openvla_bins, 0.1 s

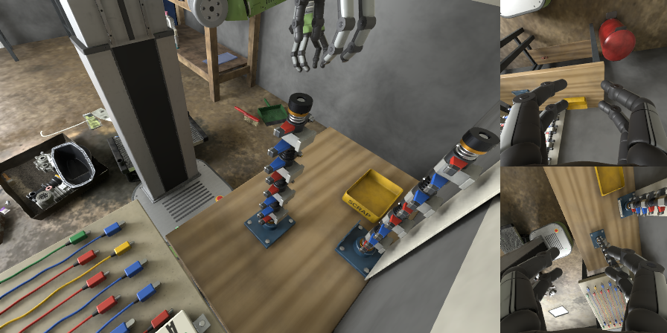R 122 -210 390, -8 67 74, 38 71 -59, 71, tips 19 -43 145, 18 43 145, -18 43 145, -18 -43 145. L 208 -343 778, 17 89 42, 86 -35 37, 50, tips 19 33 147, 18 -33 147, -18 -33 147, -18 33 147. Base. Camera 1285, 5 -66 -75

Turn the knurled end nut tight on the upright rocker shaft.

done
